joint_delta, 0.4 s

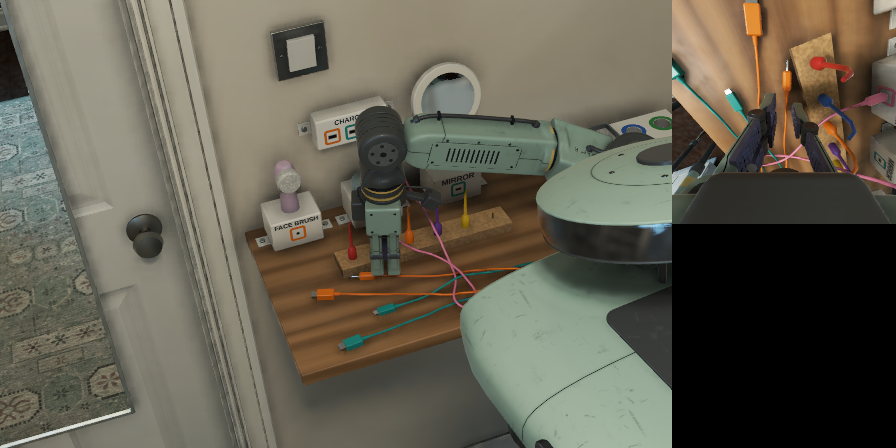R joints 50 106 -67 116 109 -102 6, 635 74 50, 10 -2 -99, 90 -43 10, 20. Torso joints 587. Base. Camera -370 500 1012, 73 -26 -63, -40 -91 -9

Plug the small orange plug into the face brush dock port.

R501496497505494504503500 B500500500
